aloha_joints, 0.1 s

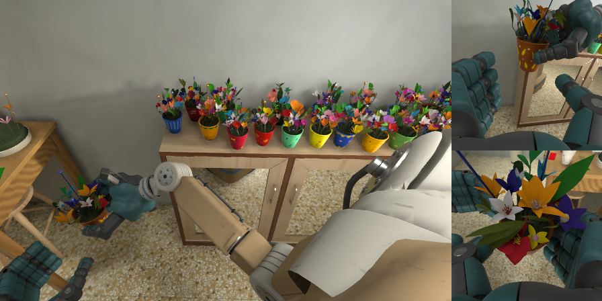R joints 10 2 92 50 -62 34, 587 -52 951, 53 68 -50, 79 -62 0, 67, tips 0 -48 180, 43 45 183, 14 45 183, -14 44 183, -43 44 183. L joints 4 6 72 104 -59 -7, 530 68 924, 55 -84 -3, -83 -54 15, 98, tips 0 63 181, 43 -60 184, 14 -60 184, -14 -60 184, -43 -60 184. Torso joints 652. Camera 77 -56 1554, 52 -50 -70, -69 -72 0
[0.061, 0.112, 1.259, 1.813, -1.022, -0.131, 0.63, 0.000, 0.063, 0.181, 0.043, -0.060, 0.184, 0.014, -0.060, 0.184, -0.014, -0.060, 0.184, -0.043, -0.060, 0.184, 0.180, 0.035, 1.597, 0.872, -1.087, 0.586, 0.43, 0.000, -0.048, 0.180, 0.043, 0.045, 0.183, 0.014, 0.045, 0.183, -0.014, 0.044, 0.183, -0.043, 0.044, 0.183, 0.652]

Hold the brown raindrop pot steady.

[0.109, 0.058, 1.206, 1.773, -0.997, -0.146, 0.63, 0.000, 0.064, 0.181, 0.043, -0.061, 0.184, 0.014, -0.061, 0.184, -0.014, -0.061, 0.184, -0.043, -0.061, 0.184, 0.181, 0.035, 1.597, 0.872, -1.088, 0.586, 0.33, 0.000, -0.036, 0.178, 0.043, 0.038, 0.182, 0.014, 0.037, 0.182, -0.014, 0.038, 0.182, -0.043, 0.038, 0.182, 0.652]
